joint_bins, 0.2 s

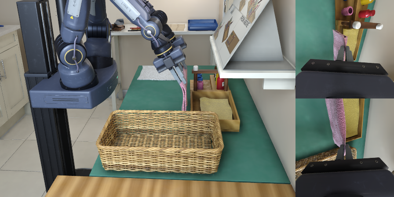R joints -28 23 -38 116 -5 14 -95, 499 -258 186, 48 0 -88, 88 1 48, 5. L joints -76 62 -54 95 24 31 112, 499 -76 184, 48 1 -88, 88 0 48, 5. Torso joints 564. Base. Camera 536 -1430 611, -13 91 -39, 99 13 -4

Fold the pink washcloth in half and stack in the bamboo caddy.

128 128 128 128 128 128 128 16 128 128 128 128 128 128 128 16 128 128 128 128
